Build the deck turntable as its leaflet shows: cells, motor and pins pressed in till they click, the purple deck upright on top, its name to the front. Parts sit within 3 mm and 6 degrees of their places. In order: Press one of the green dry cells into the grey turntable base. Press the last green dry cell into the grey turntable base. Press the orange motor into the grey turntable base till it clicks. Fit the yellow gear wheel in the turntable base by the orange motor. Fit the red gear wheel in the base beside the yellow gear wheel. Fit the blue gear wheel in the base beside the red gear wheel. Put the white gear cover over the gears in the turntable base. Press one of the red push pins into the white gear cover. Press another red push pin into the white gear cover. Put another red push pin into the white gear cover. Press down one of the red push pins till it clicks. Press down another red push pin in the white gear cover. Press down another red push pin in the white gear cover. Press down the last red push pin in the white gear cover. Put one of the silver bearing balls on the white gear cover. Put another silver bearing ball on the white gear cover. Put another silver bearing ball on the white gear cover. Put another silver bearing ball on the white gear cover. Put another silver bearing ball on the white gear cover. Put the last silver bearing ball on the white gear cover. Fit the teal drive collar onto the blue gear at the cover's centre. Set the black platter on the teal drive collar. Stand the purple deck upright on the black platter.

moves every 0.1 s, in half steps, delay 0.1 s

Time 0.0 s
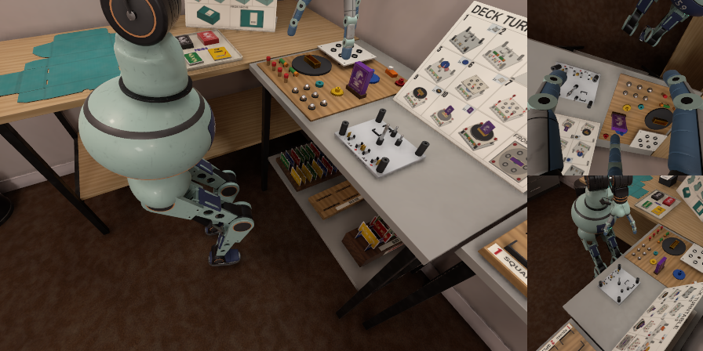C550 R534553392499600500478500598142t500418647i571541647m429541647e458449398

hold
B503501506
B511503520
B520507538
B528510552
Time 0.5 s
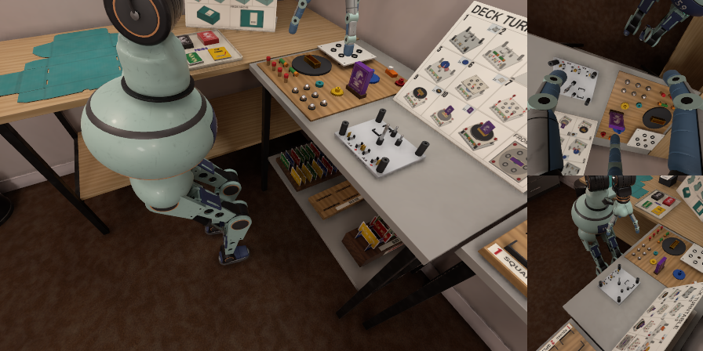C550 R536553397500600500474500597142t500418647i571541647m429541647e460449399

B531510558
B529510556
B523508545
B514505528
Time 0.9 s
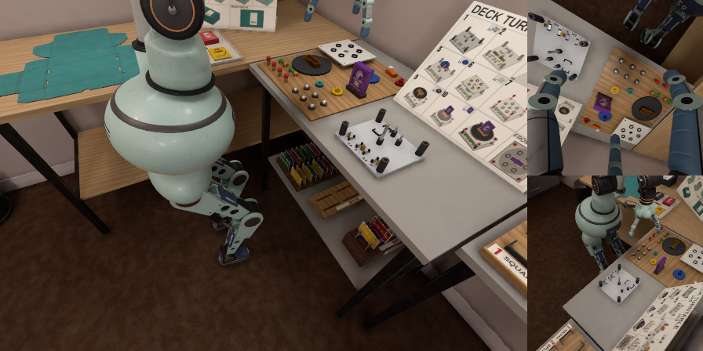C550 R547553420499600499459500591142t500418647i571541647m429541647e470449408

hold
hold
hold
hold
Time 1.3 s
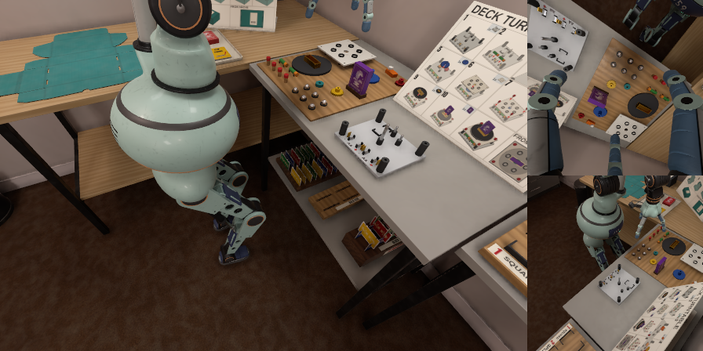C550 R547553424500600499456500590142t500418647i571541647m429541647e473449412

hold
hold
hold
R498506508500506500500t500503500i497498500m503498500
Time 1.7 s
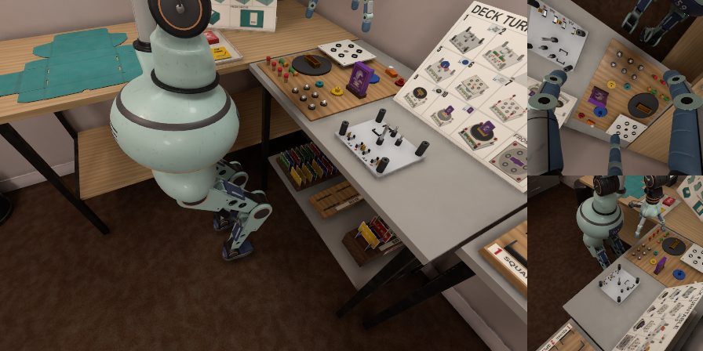C550 R548553424500600499456500590142t500418647i571541647m429541647e473449411

R496514516500514500500t500512500i490494500m510494500
R494524525500520500500i490494500m510494500
R492532533500526500500t500510499i491495499m509495499
R491536537502532500500t500506500i491495500m509495500
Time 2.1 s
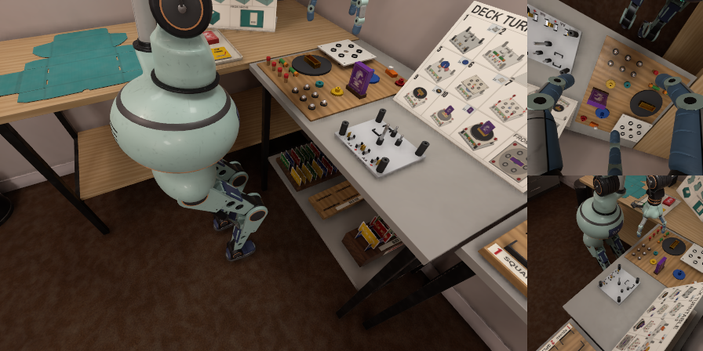C550 R547557428499600499467501594124t500430647i561535647m439535647e474449412

R491536539502532500500t500505500i490495500m510495500
R491536539500532500500t500505500i490494500m510494500
R491536539500532500500t500507500i490494500m510494500
R491536539502532500500t500508500i490494500m510494500
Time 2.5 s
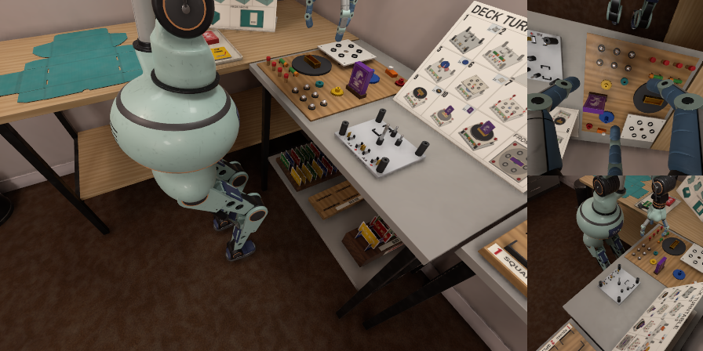C550 R545565437499600499491501600101t500437647i549528647m451528647e479450414

R491536537502532500500t500508500i490494500m510494500
R491536537502532500500t500508500i490494500m510494500
R491536537500532500500t500509500i490494500m510494500
R489536537500532500500t500509500i489494500m511494500
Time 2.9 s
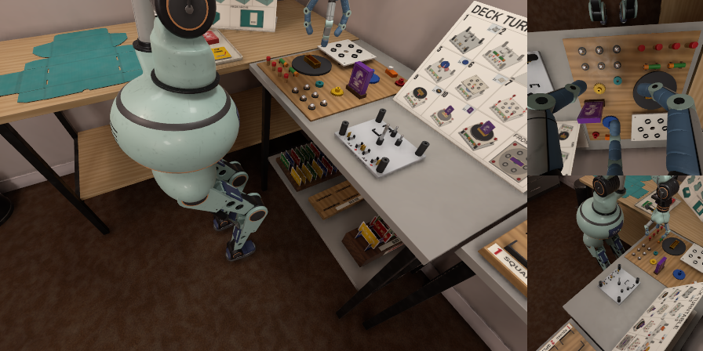C550 R543573445499600500516501599076t500448647i537521647m463521647e484452418

R491536539502532499500t500511500i491495500m509495500
R491536539502532499500t500512500i495497500m505497500
R491538539502532500500t500512500i497498500m503498500
R491538539500532500500t500503500i495497499m505497499
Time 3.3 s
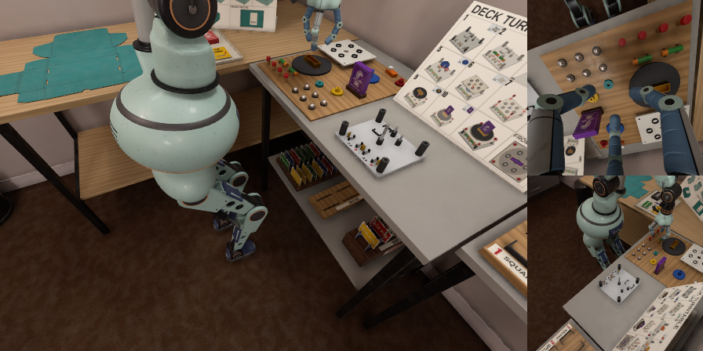C550 R541581453500600500540500592052t500462647i527516647m473516647e489455422

R491538539500532500500t500511497i484491494m516491494
R491536537502532500500t500504499i496498499m504498499
R491536537502532500500t500513496i489494495m511494495
R491538539502532500500t500499502i509505503m491505503
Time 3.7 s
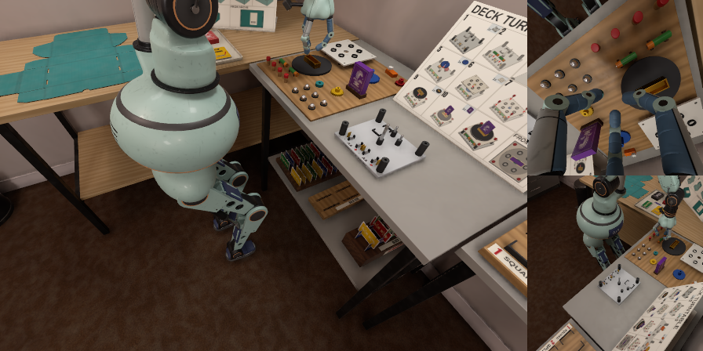C550 R539590462500600500561501579031t500471645i518510644m482510644e495459429

R491538539500532500500
R491538537500530500500t500495502
R489540537502530499500i504502501m496502501
R491540539502532499500
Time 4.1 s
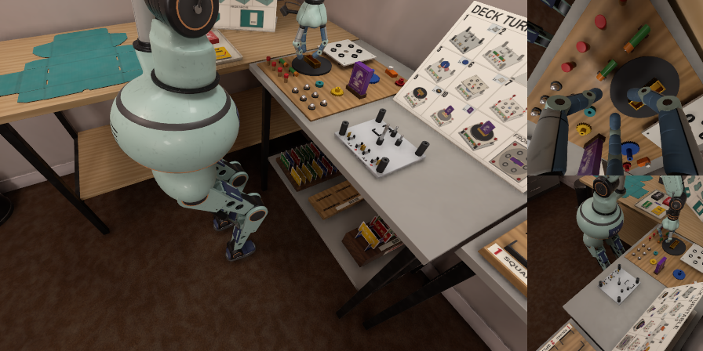C550 R537598470500600500578501562043t500470647i525514647m475515647e500464436

R491538537500530500500
R494534527500524500500
R496524518502516500500
R498512508
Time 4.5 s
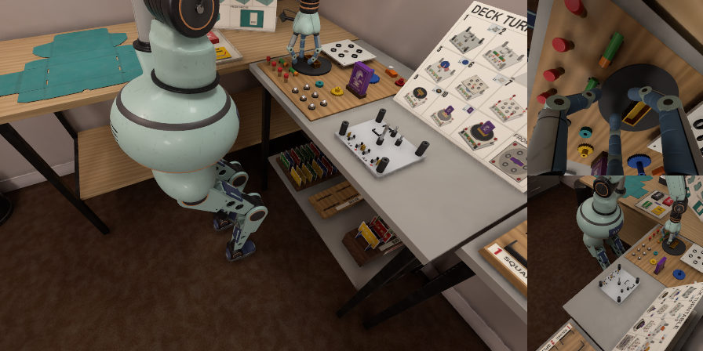C550 R535606477500600500589500545044t500470647i526515647m474515647e503469444

R500504502
hold
hold
R508506502
R514512503
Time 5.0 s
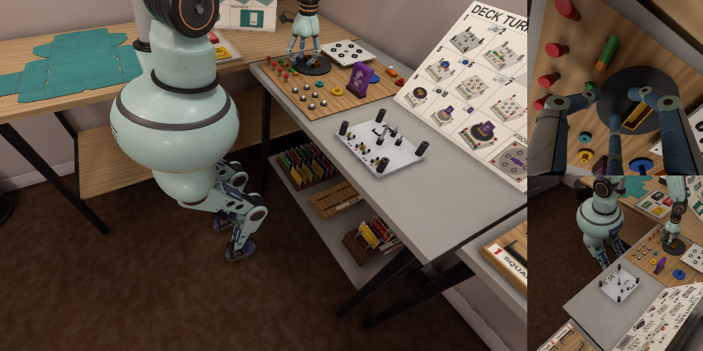C550 R535607478500600500590500544044t500470647i526515647m474515647e504470445

R519510507498500500500
R522504509
R520502511
R516502510i500501500m500501500
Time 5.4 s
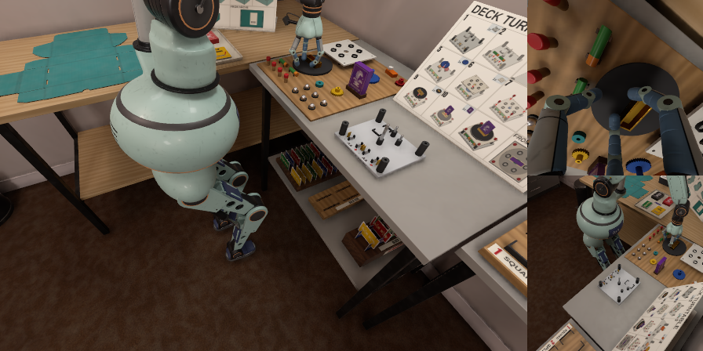C550 R539609479500600499590500544044t500470647i526514647m474514647e506473446

R509500504
R504500501
hold
Ri500501500m500501500
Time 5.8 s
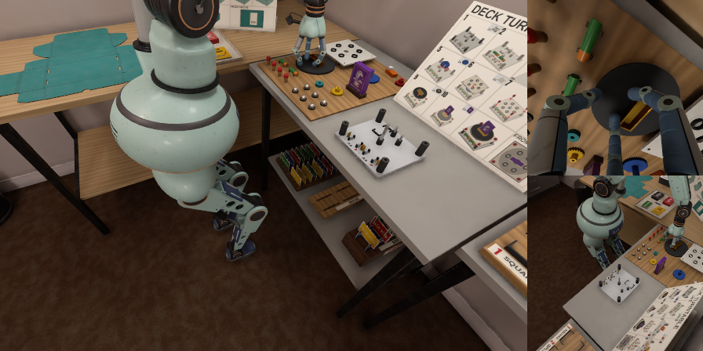C550 R541609480500600499590500544044t500470647i526514647m474514647e507474447

Rt500505500i496498500m504498500
R497498497
R490496491t500502499i496498499m504498499
R483492484t500511496i486492494m514492494
R478490478t500501500i498499500m502499500
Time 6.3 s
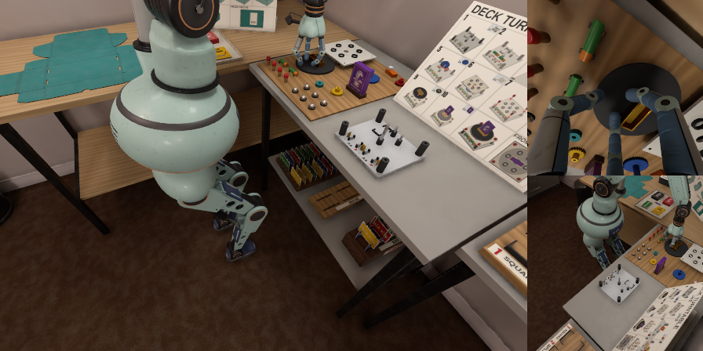C550 R540609479500600500590500544036t500474646i523513646m478513646e507473446

R472490471t500506499i493496498m507496498
R468490468t500495502i506504503m494504503
R470492470502500500500
R475496476
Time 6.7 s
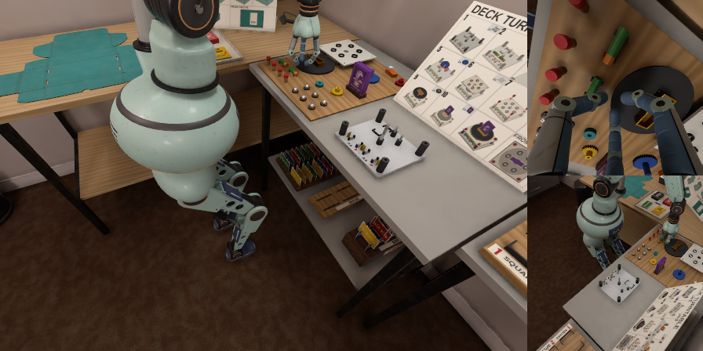C550 R534607474500600500590500544023t500479645i516509645m484509645e503469443

R482502481
R490508489
R497506495
hold
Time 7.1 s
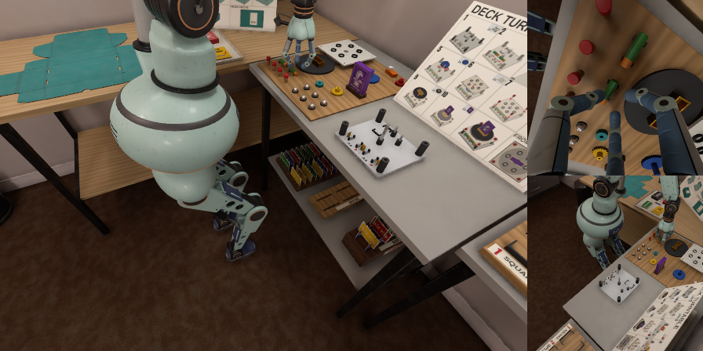C550 R530607470500600501590499544034t500475646i521512647m479512647e502467441

hold
hold
R498512500498500500500
R496524499
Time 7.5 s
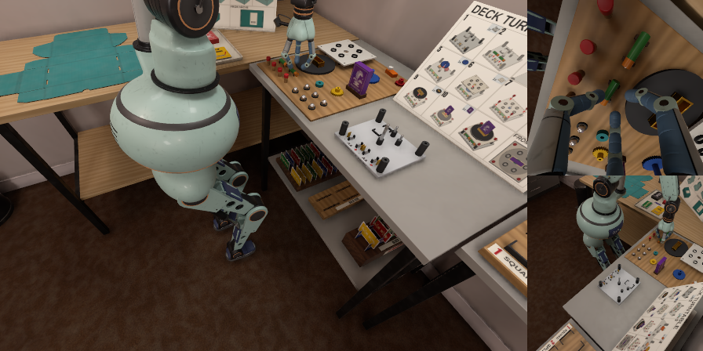C550 R530607469500600500590500544034t500475646i522512647m479512647e502467441

R498524500
R500520500
hold
hold
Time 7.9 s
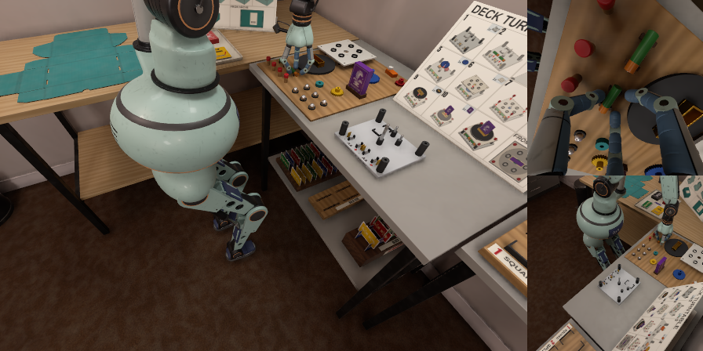C550 R530612469500600500590500544034t500475646i522512647m479512647e504470443

R500500500
hold
Rt500504500i496497500m504497500
hold
Rt500505500i495497500m505497500
Rt500499500i495498500m505498500
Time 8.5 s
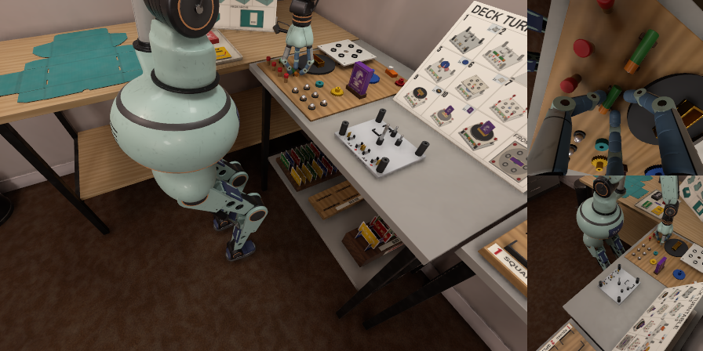C550 R530612469500600500590500544028t500477647i519511647m481511647e505470444

Rt500499500i495498500m505498500
Ri495497500m505497500
Ri495497500m505497500
Ri495497500m505497500
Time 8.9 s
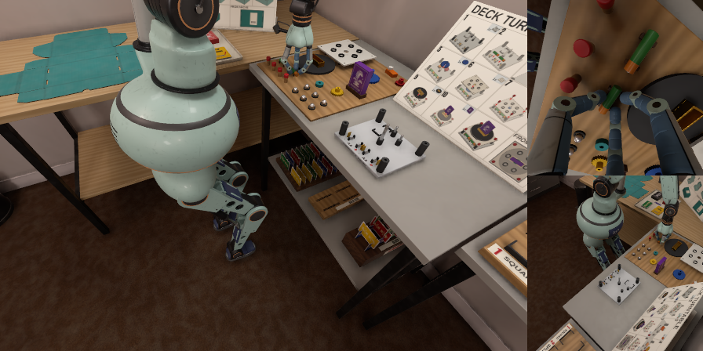C550 R530612469500600500590500544021t500477647i514508647m486508647e505470444

Ri495497500m505497500
Ri494496499m505496499
Ri494496499m505496499
Rt500501500i498498499m501499499
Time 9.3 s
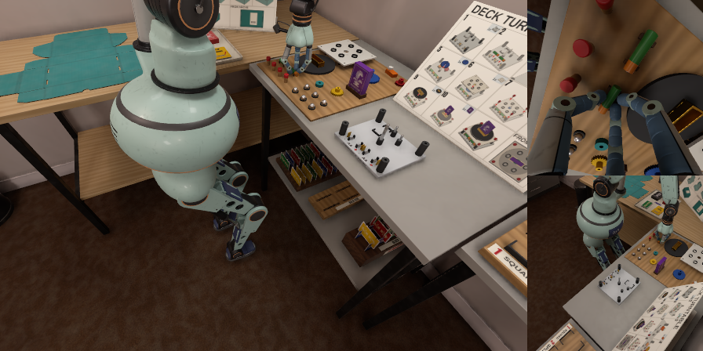C550 R530612469500600500590500544013t500476647i509506647m492505647e505470443

Rt500505499i496496497m505497497
Rt500508497i492494494m509494494
Rt500506498i494495496m507496496
Rt500506498i494495496m507496496
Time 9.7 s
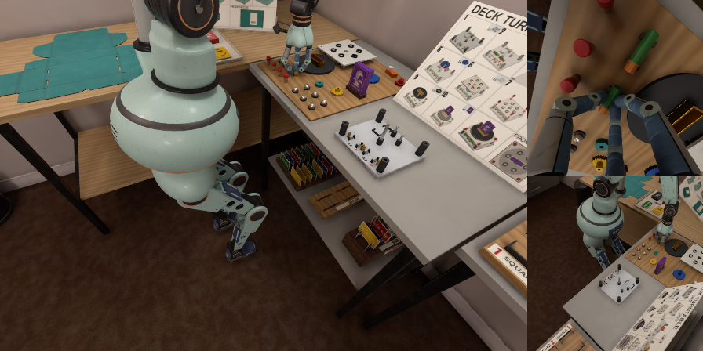C550 R530612469500600500590500544008t500478647i506504646m494504646e505470444

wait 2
R500482498
R502464492
R512456466
R525456438
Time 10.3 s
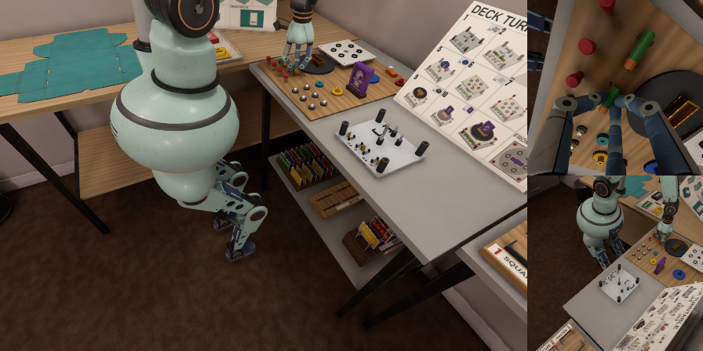C550 R530608469500600500590500544008t500478647i506504646m494504646e502468441

R533464419
R536474410i493495496m508495496
R536482406t500507497i492495495m509495495
R537486404t500508496i491494494m510494494
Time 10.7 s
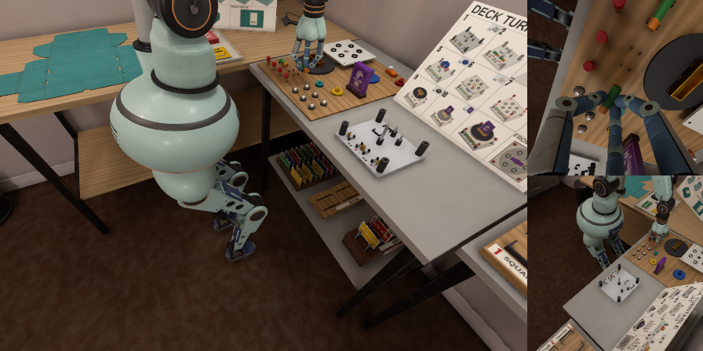C550 R536600452500600501590500544008t500478647i506504646m494504646e500462430

R539488404
R537490404t500508497
R537492404
R538494406
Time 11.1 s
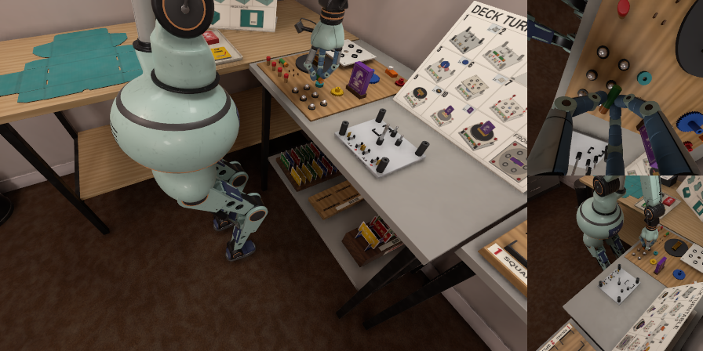C550 R544598431500600501590500544008t500479646i506504646m494504646e501460420

R539496404
R537498402
R537500402
R537502404
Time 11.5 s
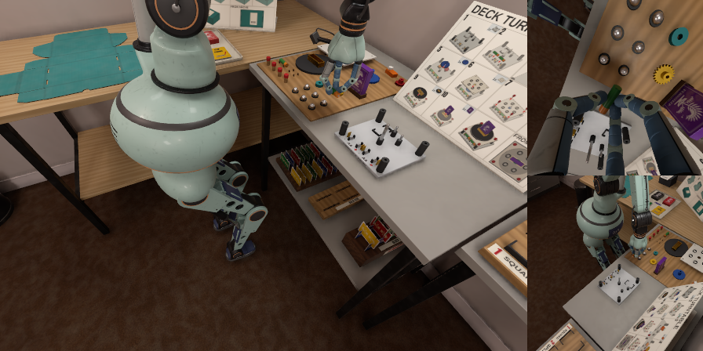C550 R552596410500600501590500544008t500479646i506504646m494504646e505461412

R539504402
R537506404496500499500
R537510404
R539514404
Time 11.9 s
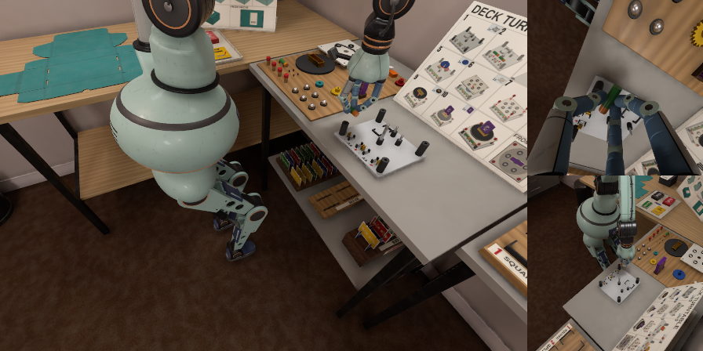C550 R559597392500600501590500544008t500479646i506504646m494504646e511464403

R536518408
R532524415
R525530436
R515530462
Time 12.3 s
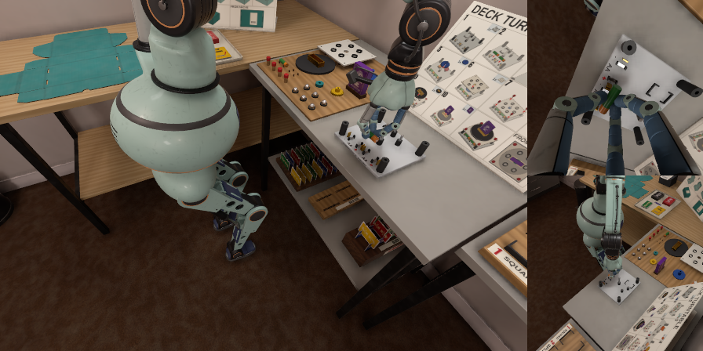C550 R568601369500600500590500544008t500479646i506504646m494504646e518471393

R506520485t500507497i492495495m508495495
R503506497t500506498i493496496m507496496
Rm506496496
hold
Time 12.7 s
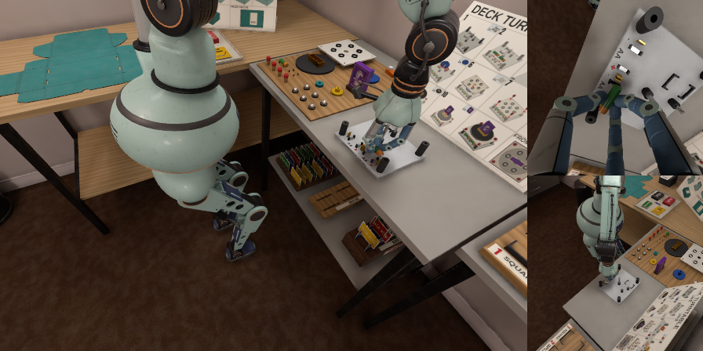C550 R570605364500600500590500544008t500478647i506504646m494504646e521475389

R498502500t500507497i492495495m508495495
R498508500502500500500t500511495i488493492m513493492
R496516499i487492492m513492492
R496520499502498500500
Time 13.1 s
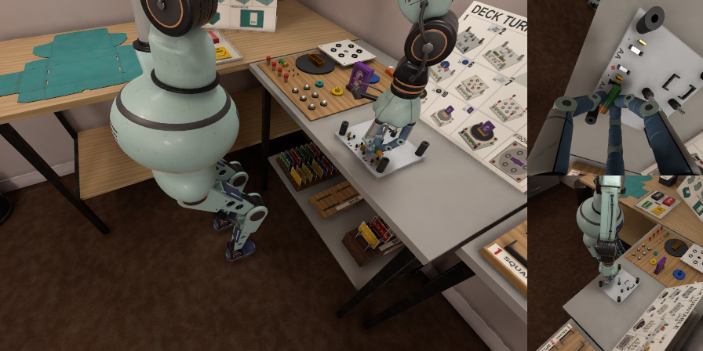C550 R570606364500600500590500544008t500479646i506504646m494504646e522475389

R498522500
R500522500
R500520500t500511495i486492491m514492491
R500508500t500513494i485491489m516491489
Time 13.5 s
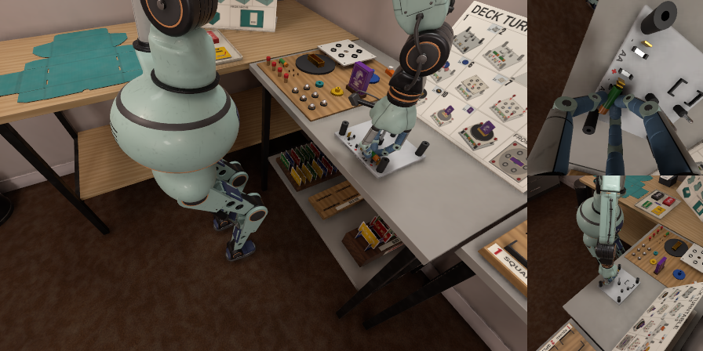C550 R569610363500600501590500544007t500479646i506504646m494504646e524477388

R500500500t500514494i483490488m517490488
R500498500t500515493i483489487m518489487
hold
Rt500510496i488493492m513493492
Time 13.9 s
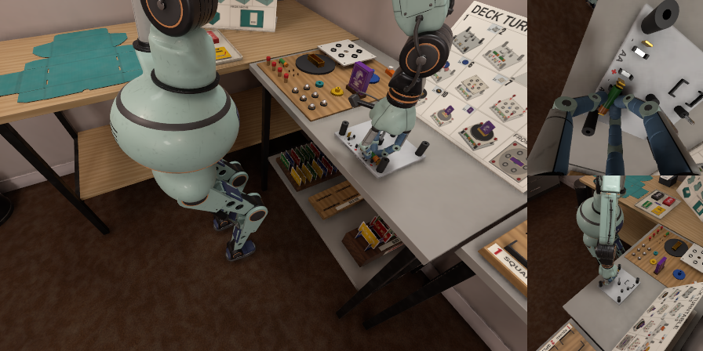C550 R569610363500600501590500544006t500479646i505503646m495503646e524477388

hold
Rm512493492
Rt500507497i494496495m506496495
Rt500501499i507504499m494504499
Rt500497501i515508501m485508501
Rt500496501i515508502m485508502
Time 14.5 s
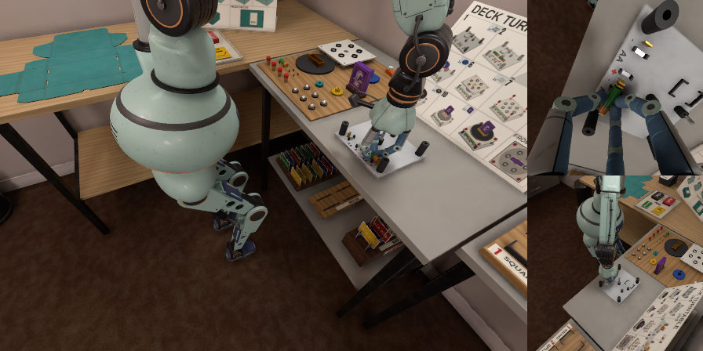C550 R569610363500600501590500544011t500478646i508505644m492505645e524477388

Ri514507502m486507502
Ri506503500m494503500
Ri502501500m498501500
R500496500
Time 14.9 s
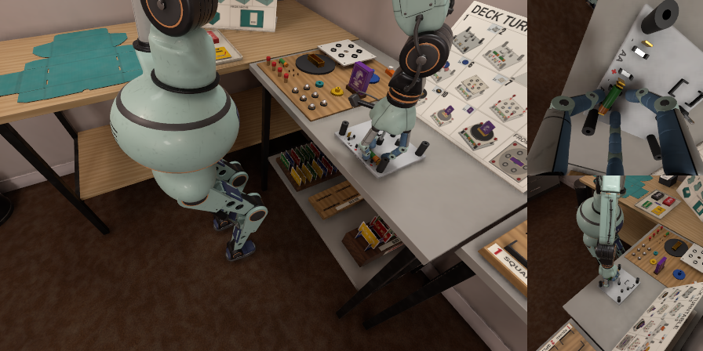C550 R569610363500600501590500544035t500475647i522513646m478513647e524477388

R500480502
R496460507
R486448534
R474448566
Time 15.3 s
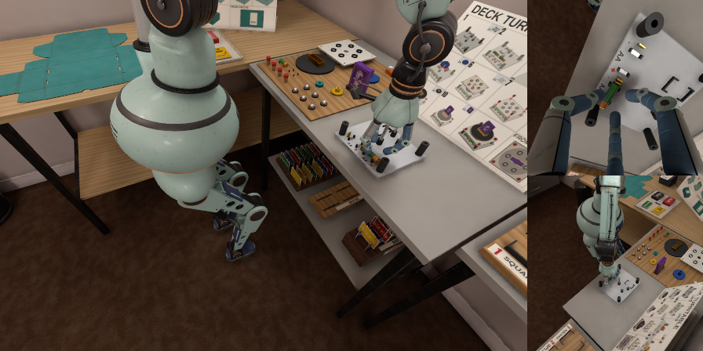C550 R568604365500600501590500544035t500475647i522513647m478513647e521475389

R467462587
R464474594
R460484600
R460490601
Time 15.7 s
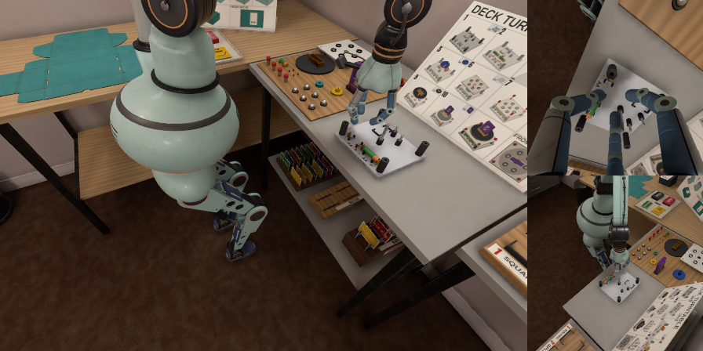C550 R561596384500600500590500544035t500475647i522513647m478513647e512465399

R460496601
R462498600
R463500598
R463502598
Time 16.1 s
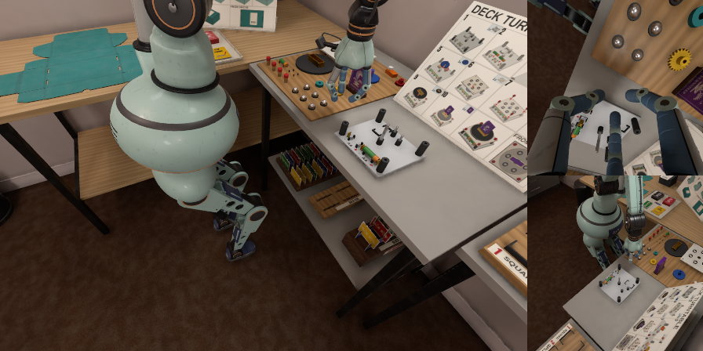C550 R553595406500600500590500544035t500475647i522513647m478513647e505461409

R460504601
R460504601
R460506601
R460508601
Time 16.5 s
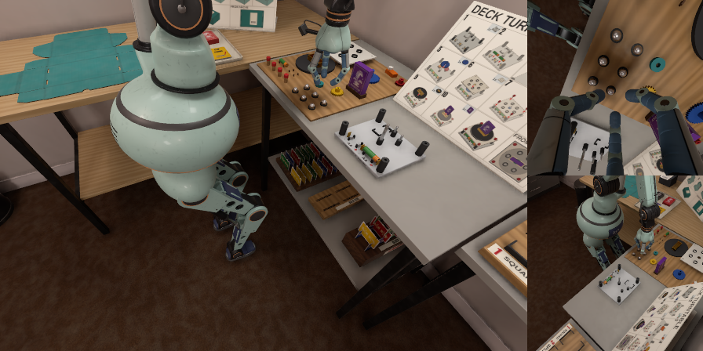C550 R544596428500600500590500544035t500475647i522513647m478513647e500459418

R462510602
R462512600
R462514600
R463514598
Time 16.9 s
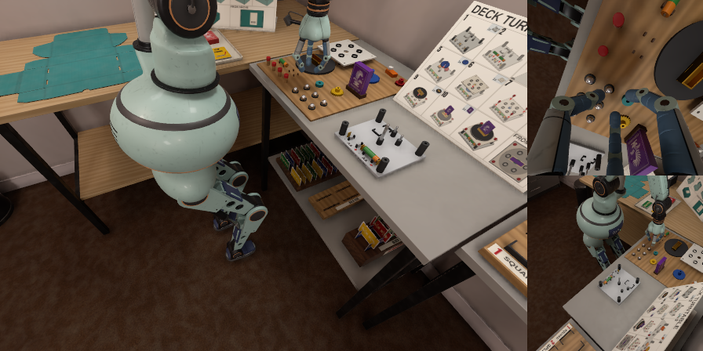C550 R536598450501600500590500545035t500475647i522513647m478513647e498460427

R460516600
R460518600
R462520600
R464524594
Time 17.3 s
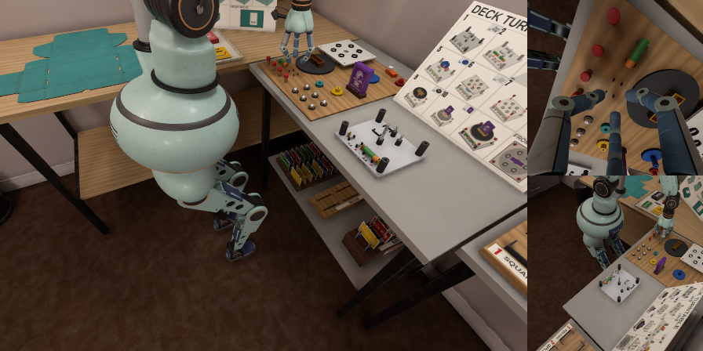C550 R527602472501600500590500545035t500475647i522513647m478513647e498463438

R473526572
R483524547500502500500
R492516525
R498506508502500500500
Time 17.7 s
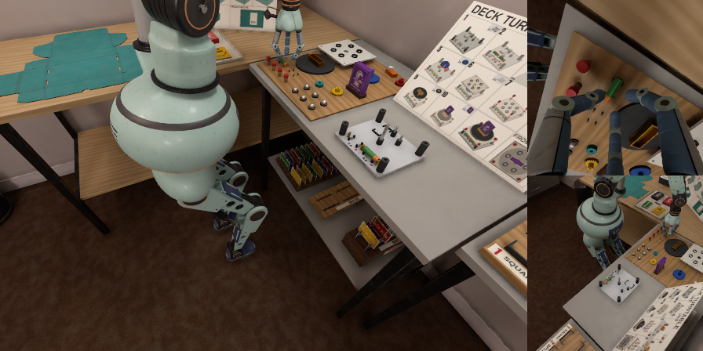C550 R522607485501600499590500544035t500475647i522513647m478513647e498469448

R500500500
hold
R500502500
R501512502
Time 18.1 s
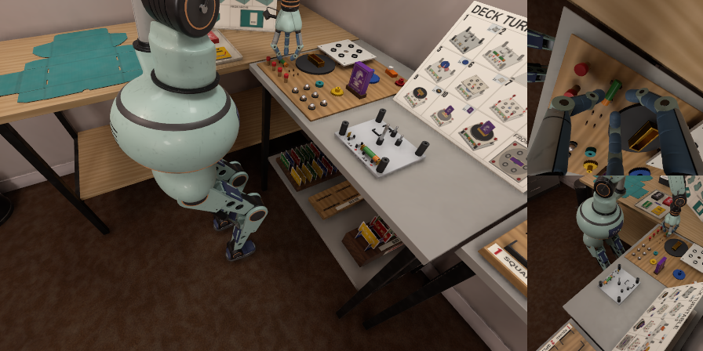C550 R522607486501600500590500544035t500475647i522513647m478513647e498469449

R501522502500500502500
R501522502
R500518500
R500510500
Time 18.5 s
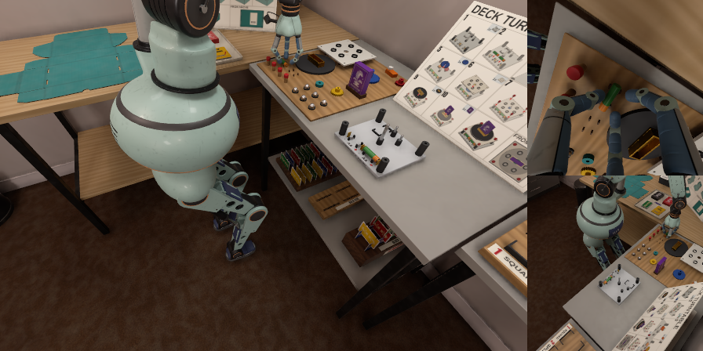C550 R522611486500600500590501544035t500475647i522513647m478513647e500472451

hold
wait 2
Rt500506500i496497500m505497500
hold
Rt500506500i496497500m505497500
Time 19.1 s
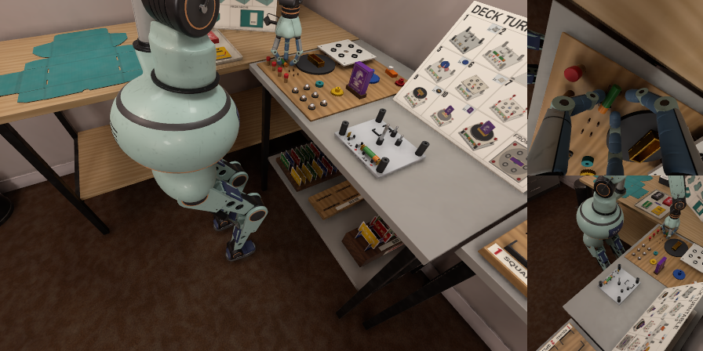C550 R522612486500600500590500544033t500476647i521512647m479512647e500472452

R500500500t500500499i495498500m505497500
Rt500500499i495498500m505497500
Ri495498500m505497500
Ri495497500m505497500
